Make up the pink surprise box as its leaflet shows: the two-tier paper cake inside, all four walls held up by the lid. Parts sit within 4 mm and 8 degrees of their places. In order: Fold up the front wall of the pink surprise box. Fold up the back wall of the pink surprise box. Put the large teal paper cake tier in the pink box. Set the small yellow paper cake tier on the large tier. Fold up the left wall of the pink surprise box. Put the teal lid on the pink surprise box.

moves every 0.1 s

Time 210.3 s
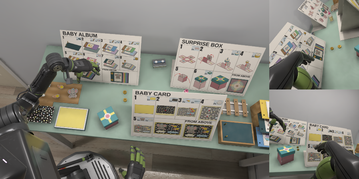C566 R491748280474575561548455575096t515488623i521605624m504606626r487606622l472601604e498709158 L441748383502600498412500453095t515508624i521399626m504398625r488397622l472398604e369749345

Rl500502499
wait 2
Rl500501500
hold
Rl500501500
hold
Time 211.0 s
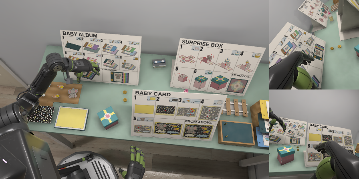C566 R491748280474575561548455575096t515487623i521605624m504607626r487607622l472604603e498709158 L441748383502600498412500453095t515508624i521399626m504398625r488397622l472398604e369749345

hold
hold
hold
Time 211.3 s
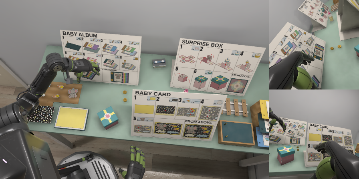C566 R491748280474575561548455575096t515487623i521605624m504607626r487607622l472604602e498709158 L441748383502600498412500453095t515508624i521399626m504398625r488397622l472398604e369749345

done
